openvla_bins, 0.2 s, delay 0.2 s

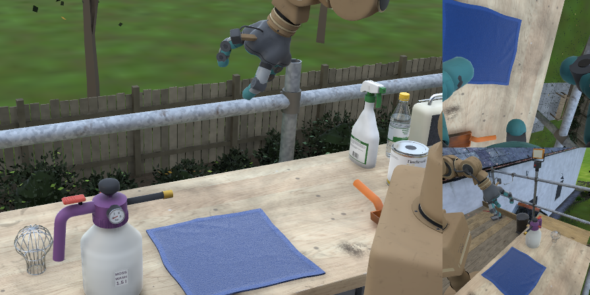R 51 -143 1279, -49 68 55, -9 -67 74, 84, tips 0 -52 119, 46 26 120, -46 27 120. Camera 868, 3 -91 -41

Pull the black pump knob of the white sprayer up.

94 142 121 125 125 122 118 128 135 127 119 122 126 137 122 126
